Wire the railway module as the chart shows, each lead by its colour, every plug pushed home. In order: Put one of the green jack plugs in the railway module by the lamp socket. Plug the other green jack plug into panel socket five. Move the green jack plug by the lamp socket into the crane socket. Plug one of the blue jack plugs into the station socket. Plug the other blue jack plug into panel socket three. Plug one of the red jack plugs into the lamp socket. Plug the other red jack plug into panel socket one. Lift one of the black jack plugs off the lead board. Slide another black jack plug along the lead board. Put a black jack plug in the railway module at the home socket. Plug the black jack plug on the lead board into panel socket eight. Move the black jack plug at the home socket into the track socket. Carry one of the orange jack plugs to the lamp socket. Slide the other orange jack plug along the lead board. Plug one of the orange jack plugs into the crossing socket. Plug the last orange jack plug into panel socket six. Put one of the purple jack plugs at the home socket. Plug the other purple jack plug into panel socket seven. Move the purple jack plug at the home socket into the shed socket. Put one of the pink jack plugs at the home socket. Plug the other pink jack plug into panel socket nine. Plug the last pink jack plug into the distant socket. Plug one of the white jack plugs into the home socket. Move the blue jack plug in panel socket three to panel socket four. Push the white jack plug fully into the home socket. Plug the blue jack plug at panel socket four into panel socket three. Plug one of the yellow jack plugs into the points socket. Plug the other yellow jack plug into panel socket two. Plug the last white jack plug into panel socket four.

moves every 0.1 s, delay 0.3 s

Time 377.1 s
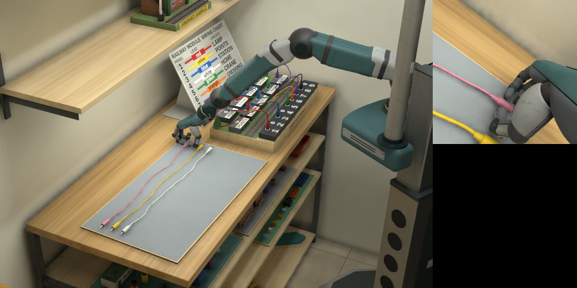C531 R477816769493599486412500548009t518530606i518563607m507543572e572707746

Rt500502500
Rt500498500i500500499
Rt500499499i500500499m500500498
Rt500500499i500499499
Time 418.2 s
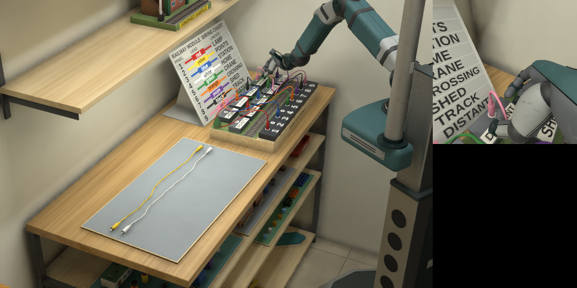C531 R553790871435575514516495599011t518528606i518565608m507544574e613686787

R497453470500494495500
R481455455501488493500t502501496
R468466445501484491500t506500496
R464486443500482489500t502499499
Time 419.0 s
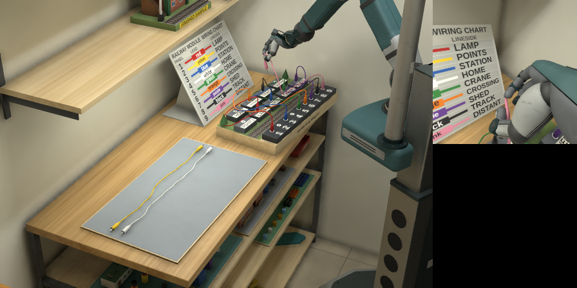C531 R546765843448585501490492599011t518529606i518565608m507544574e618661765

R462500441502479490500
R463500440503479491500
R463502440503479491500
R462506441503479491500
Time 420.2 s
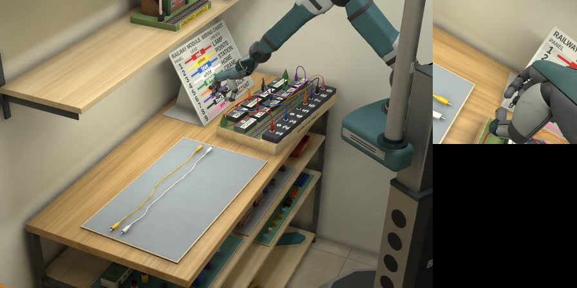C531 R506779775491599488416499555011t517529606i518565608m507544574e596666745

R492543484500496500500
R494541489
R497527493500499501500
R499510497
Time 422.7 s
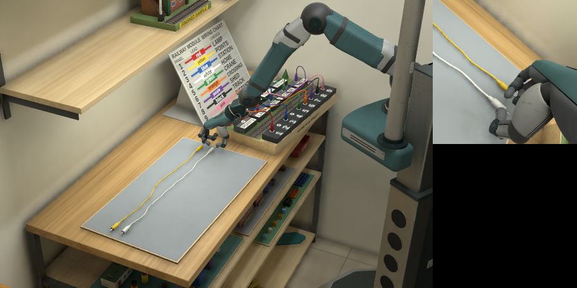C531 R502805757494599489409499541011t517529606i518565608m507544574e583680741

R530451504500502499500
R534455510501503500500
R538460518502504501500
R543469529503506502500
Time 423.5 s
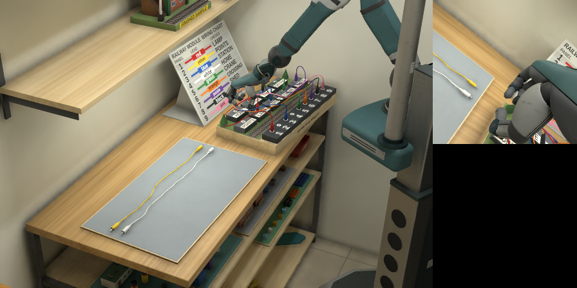C531 R528771766490599493413495549011t517529606i518565608m507544574e614652738

R546490547506511502500
R547491547507511502500
R549492547507512502500
R551495544507512502500
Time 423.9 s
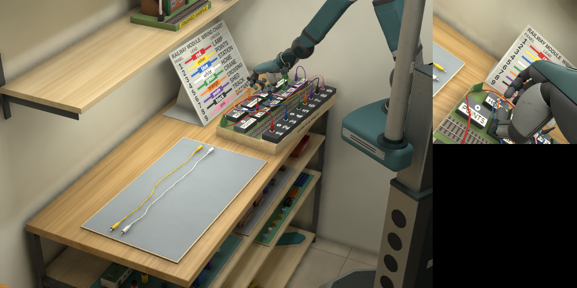C531 R547766784485599502421487560011t517529606i518565608m507544574e626648740

R552498541506513502500
R553502537506513502500
R554505534506514502500
R555508531506514502500
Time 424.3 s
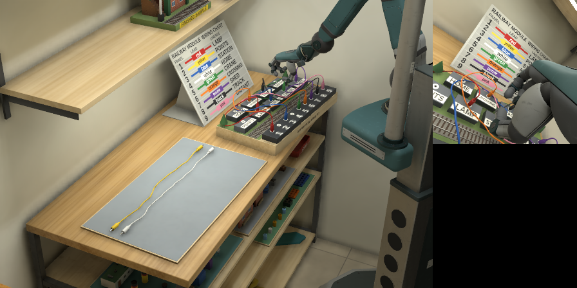C531 R566763801483598514433478571011t517529606i518565608m507544574e634646741

R554510529505515502500
R553512531505515502500
R551512534505515502500
R552513533505515501500
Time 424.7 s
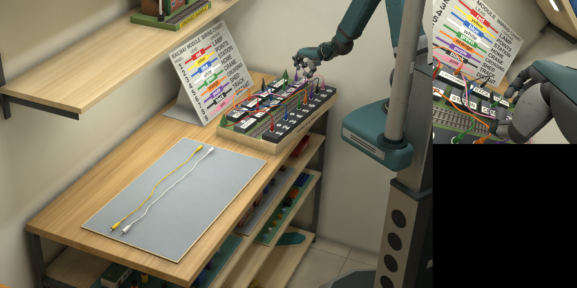C531 R589765815484595526451470582011t517529606i518565608m507544574e637646745

R553513530506515501500
R553518524506514501500
R549524517505513501500
R537532508503509500500
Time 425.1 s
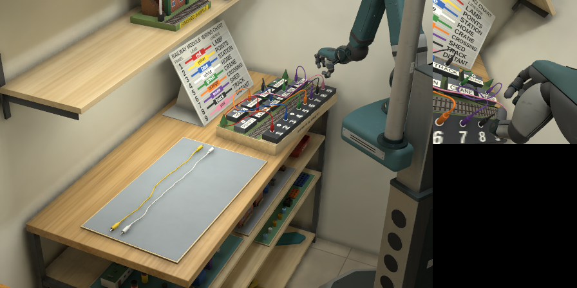C531 R609770828487593535469463588011t517529606i518565608m507544574e639650756

R524536500502506500500
R514539496
R507540495
R503541497
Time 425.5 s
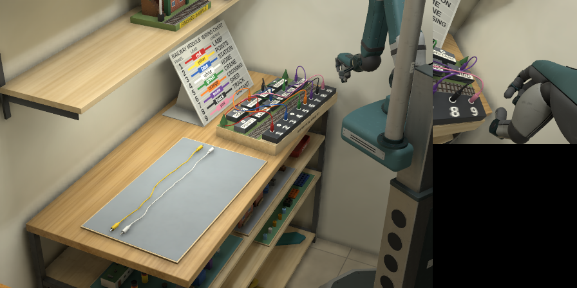C531 R623780832491591540481458589011t517529606i518565608m507544574e641659772

R501539499
R501524499
R501509499
hold
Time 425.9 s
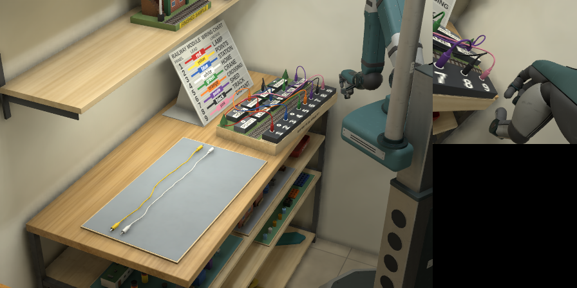C531 R626798830491591541482458589011t517529606i518565608m507544574e638674788

hold
R498509501t500505500i500495500
R496517500500499500500
R495521499i500495500
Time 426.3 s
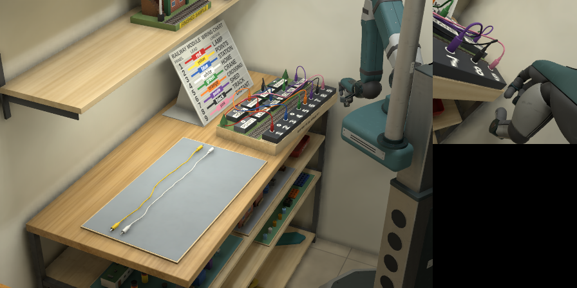C531 R626801830492591541483458589011t517529606i518565608m507544574e638677790

R495521499500499500500i500495500
R495519500500498500500t500501500i500495500
R494515502t500502500i500495500
R494510503500498500500t500503500i500495500
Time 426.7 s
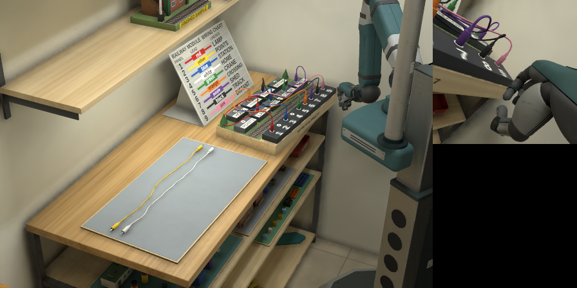C531 R624807830491591541481458589004t517533606i518560608m507544574e636685795

R494507503i501495500
R494504504500499500500t500503500
R493503504500499500500t500503500
R493502505500498500500t500504500
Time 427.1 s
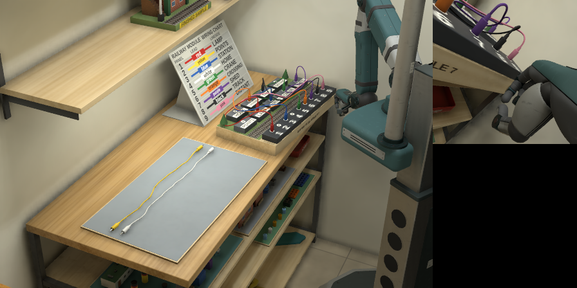C531 R622813831490591541479458588000t517536607i519554608m507544574e634690797

R492501506t500504500
R492500506500498500500t500500499i500499499
R492500506t500502498i500497498m500500498
R491499507500498500500t501502498m500500497
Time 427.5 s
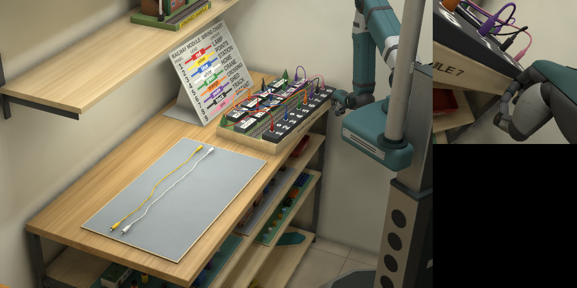C531 R619814833490591541478458588000t517539607i519552608m507544574e632691797

R490500509m500500497
R490500508500498499500m500500497
R491500507500498499500m500500497
R491500508500498499500t500502499
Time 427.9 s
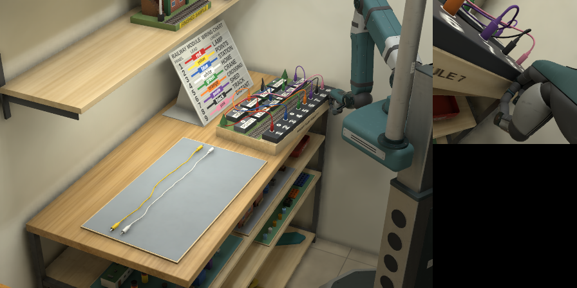C531 R616814836488590541477457587000t517539606i519550607m507544572e631691797

R491500508500498498500i500500499
R491500508500498498500
R491500507500498499500
R494500505
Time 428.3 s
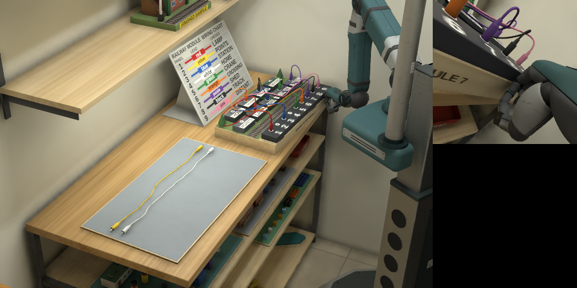C531 R613814838487590541475457587000t517539606i519550607m507544569e629691796

R497500503
hold
Rt500501499
R498500502
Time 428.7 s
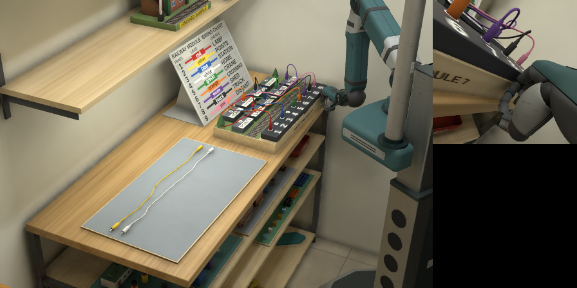C531 R611814840486590541474457586000t517539606i519550607m507544569e628691796

R495500504499498498500
R492499506
R490499507500498498500
R490499507500498498500
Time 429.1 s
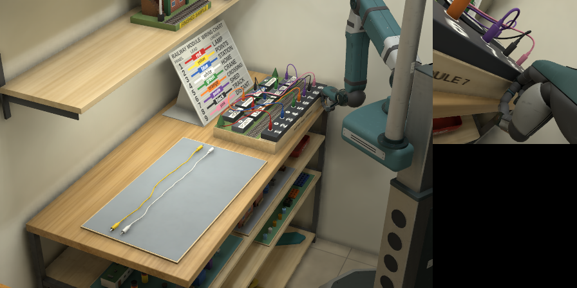C531 R610814840486590541474457586000t517538606i519550607m507544569e628691796

R490499507500498498500
R490499507500498498500
R490499507500498499500
R491499507500498499500
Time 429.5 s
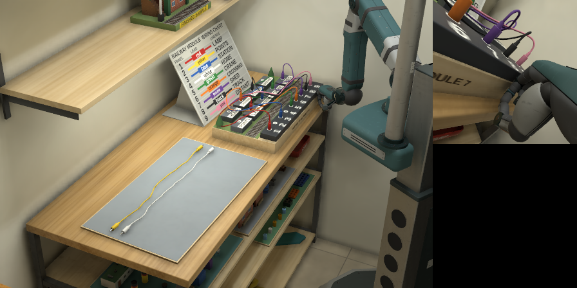C531 R607814842486590540472457586000t517538606i519550607m507544569e627690795

R493499505i500501500
R497498503
R503493499500500498500
R509487497500501498500
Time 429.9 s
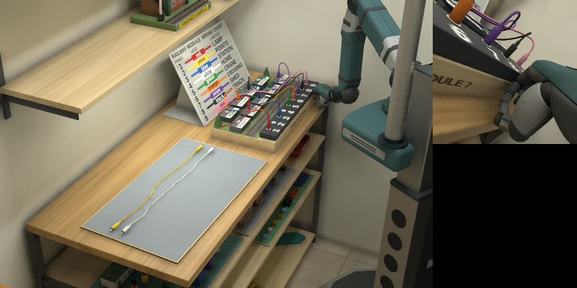C531 R604814844485590540471457585000t517538606i519550607m507544569e625690795

R514482494500502499500
R515482493500502500500t501504498i501496498
R510488495t502512493i502490493m500500499
Rt503514492i503488492m500500497
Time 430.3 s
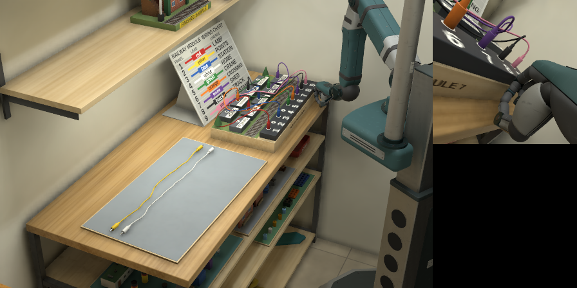C531 R606809843486591540471457586000t517539606i519551607m507544569e627686793

R501499500500500500500t502509495i502493495
Rt501504497i501497498m500500497
Rt500499500i500501501m500500497
Rm500501498
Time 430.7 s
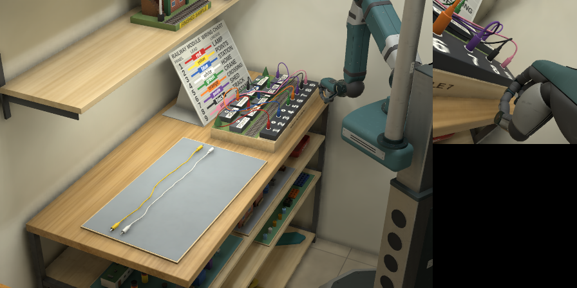C531 R609806842487591541472457586000t517540605i519550606m507544566e629683792

Ri500501500m499500500
Rm500500502
Rt501508495i501493495m500499503
Rt503515490i503487490m500500502
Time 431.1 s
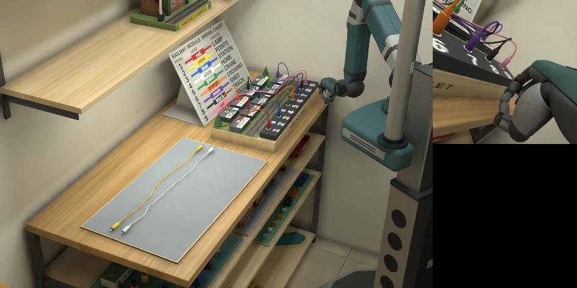C531 R609806842487590541472457586000t517539606i520552607m507545564e629682791

Rt503516490i504486490m500501498
Rt502511493i503490494m500500497
Rt501507496i501494496m500500497
Rt501502498i501498499m500500497
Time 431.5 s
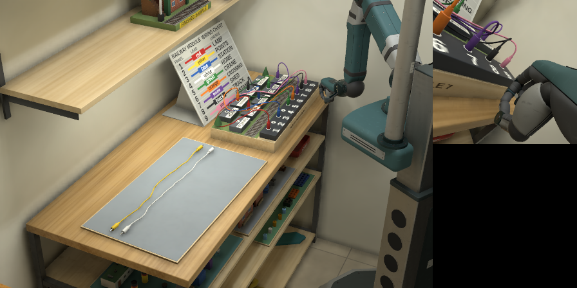C531 R609806842487590541472457586000t517540605i520550606m507544566e629683791

R500494500t500500499i501500500
R500476500t500495500i498505501m500500502
R500458500t500490501i498513502m500499506
R500449500t500488501i498516502m500499511
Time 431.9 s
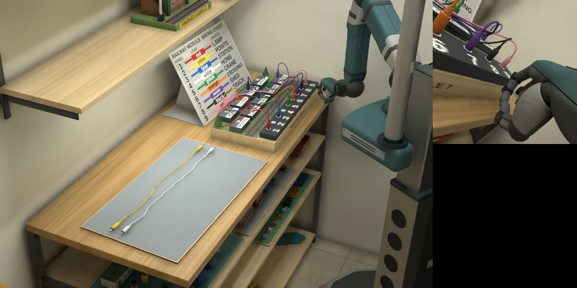C531 R609805842487590541472457586000t517539605i521550606m507545562e629682791

R499449500t500491502i498512501
R495450500499500501500t500496501m500500506
R488453500498499503500i499501500
R474457501496499506500
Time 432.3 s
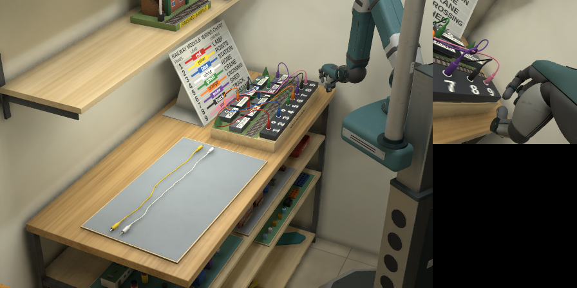C531 R609786842487590541472457586012t517528606i519566608m507543572e633665778

R460465501493498509500t500501500i500499500
R449474501492498511500i500499500
R443483501491498513500i500499500
R440489501489499513500
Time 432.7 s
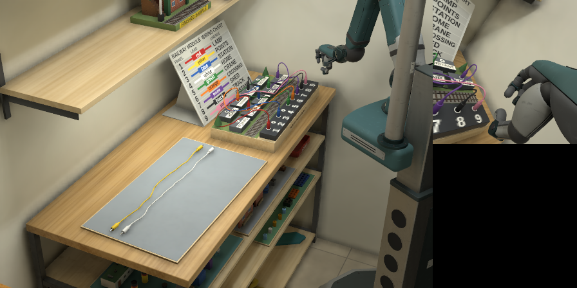C531 R599769842479591535474460588013t517527606i518567608m507543574e635654763

R440492500488500513500t500501500i500499500
R444497499488501513500
R448501498489503513500
R452506499488504512500
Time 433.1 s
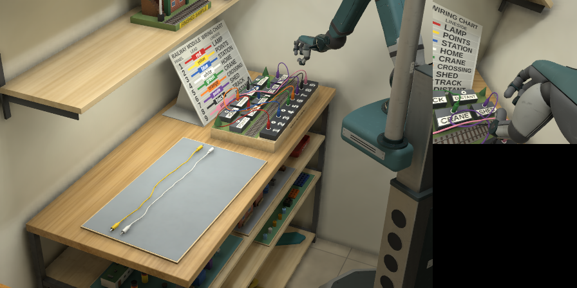C531 R575763842463590521480469593012t517528606i518566608m507543574e629654761

R454509499487505512500
R455511498487506512500
R461510498489505510500
R477505499494503506500
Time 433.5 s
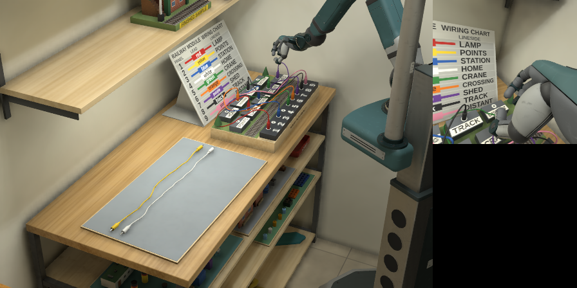C531 R554765842448585508489484598011t517529606i518565608m507543574e621659764

R492501499498501502500
hold
hold
R496511493499497497500t500504500i500495500
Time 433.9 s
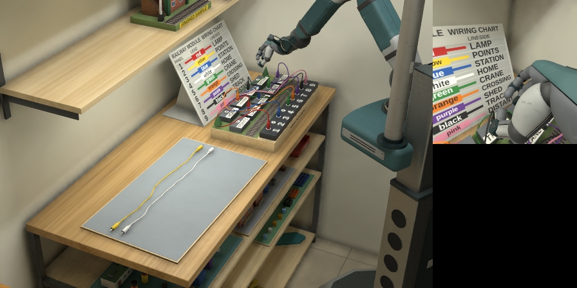C531 R543767841441580502495494600011t517529606i518565608m507543574e616663766

R493522486499494493500
R491527482499492491500t500504500
R491527482498492491500i500498500
R491526482498492491500
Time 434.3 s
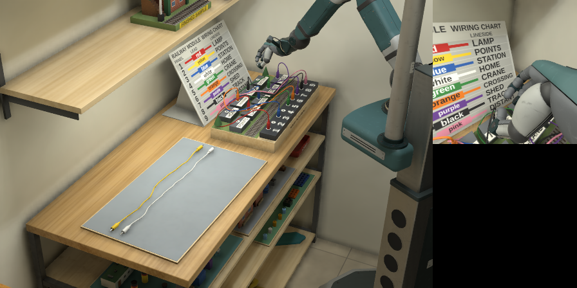C531 R542772838444583499491495599007t517531606i518562608m507543574e614665767

R491525483498492492500t501501499i501496498m500500499
R494515489499495495500t500501500i500499500m499500500
R498506495t500501499i500497499
Rt500500501i500501501m500500501
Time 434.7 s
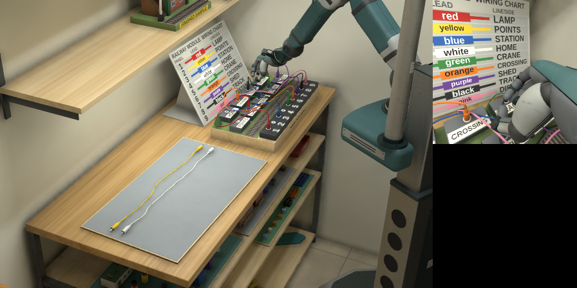C531 R538783831455589491479499598003t518534606i518559608m507543574e609669768

hold
R499501500i500502500
R498507498500499500500
R498514496
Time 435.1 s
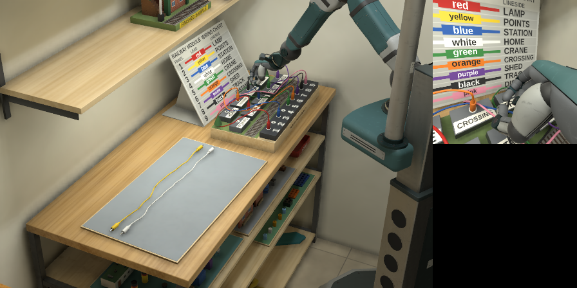C531 R538784829457590490477500597002t518534607i518559608m506543574e608669768

R497518495500499500500
R498517496500499500500
R499513497
R500510499
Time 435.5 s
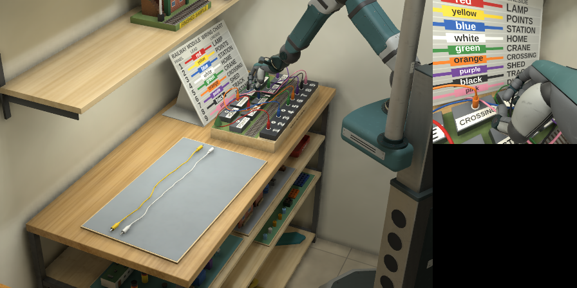C531 R537789828457590489476500597003t518534607i518560608m506543574e606672769

R499508500
R500508500
R500507500
R500507500
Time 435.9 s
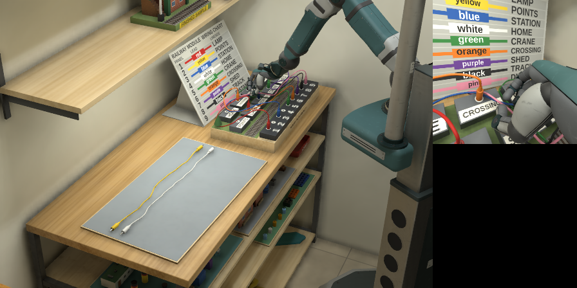C531 R537794827457590489475500597003t518534607i518560608m506543574e604675771

R500505499
hold
Rm499501500
hold
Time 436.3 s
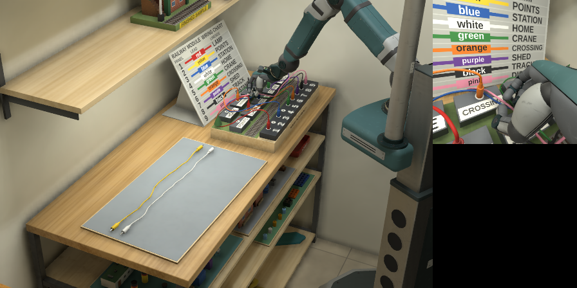C531 R537796828458590489475500597003t518534607i518560608m506543574e603677771

Rt500505499i500495500
R500503499m500500501
R500503500
R500502500i501495500
Rt500501500i501495500
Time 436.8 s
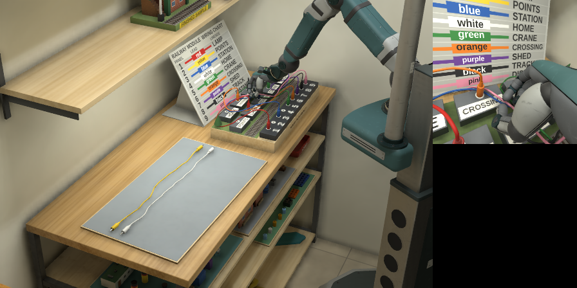C531 R537796827458590489475500597000t518537606i518557608m506544574e603677771

Ri501495499
Rt500503500i501495499
Rt500504500i501495498
Ri500496499
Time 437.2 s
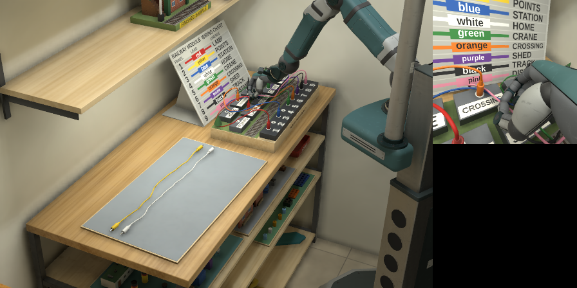C531 R537797827458590489475500597000t518539606i519552608m506544574e603677772

Rt500505500
Rt500505499
Rt500506499
Rt500504498i500498498
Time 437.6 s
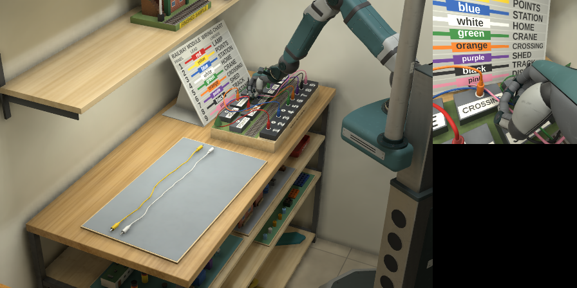C531 R537797827458590489475500597000t517540608i519551609m506544575e603677772

Rt501504497i501496497m500500499
Rt501506495i501493495m500500497
Rt502507495i502492495
Rm500500497
Rm500500497
R500497500m500500497
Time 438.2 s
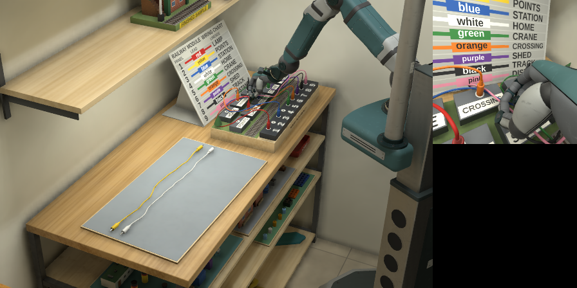C531 R537797827458590489475500597000t517541607i519551608m506544572e603677772

R500492500m500500497
R501488500m500500497
R501486499m501500497
R500486500m501500497
